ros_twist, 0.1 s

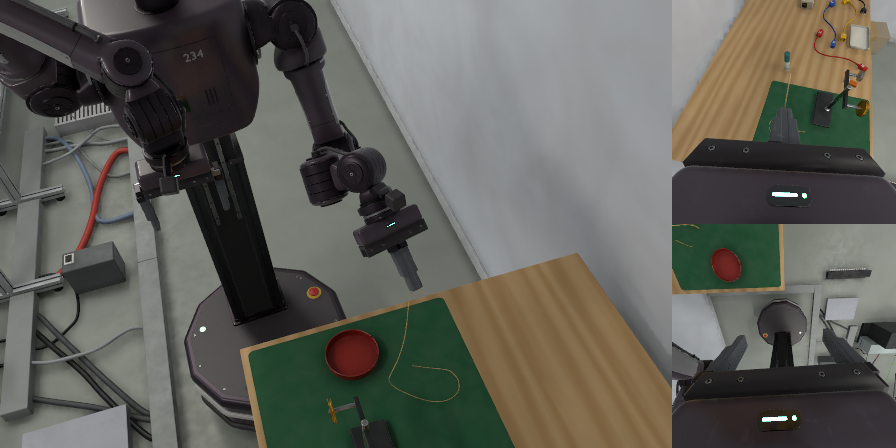R 372 -51 1198, 0 0 -100, 0 -100 0, 110. L 585 268 1096, 72 13 -69, 12 -99 -7, 0. Camera 1198 20 1985, -66 14 -74, 31 94 -10

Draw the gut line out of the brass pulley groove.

right_twist: {linear: {x: 0.000, y: 0.000, z: 0.000}, angular: {x: 0.00, y: 0.00, z: 0.00}}
right_gripper: {position: 0.110}
left_twist: {linear: {x: 0.000, y: 0.000, z: 0.000}, angular: {x: 0.00, y: 0.00, z: 0.00}}
left_gripper: {position: 0.000}
